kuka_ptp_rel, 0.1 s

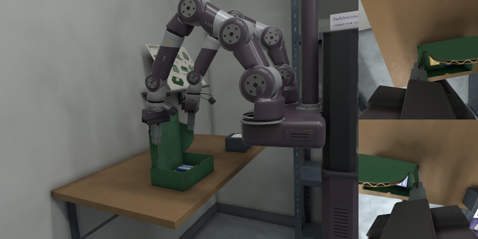R joints -15 13 36 99 -1 24 1, 436 -90 189, 15 3 -99, 26 -96 1, 2. L joints -2 24 19 106 9 23 -33, 463 158 190, 15 -7 -99, -45 -89 -1, 2. Torso joints 761. Base. Camera -125 1056 433, 47 -87 -16, -88 -46 -8

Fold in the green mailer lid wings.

R: PTP_REL {A1 -0.80, A2 0.15, A3 0.01, A4 -0.30, A5 -1.63, A6 0.28, A7 5.68}
R: GRIP(0.0)
L: PTP_REL {A1 -1.00, A2 -0.03, A3 -0.22, A4 0.44, A5 -2.48, A6 -0.46, A7 6.71}
L: GRIP(0.1)
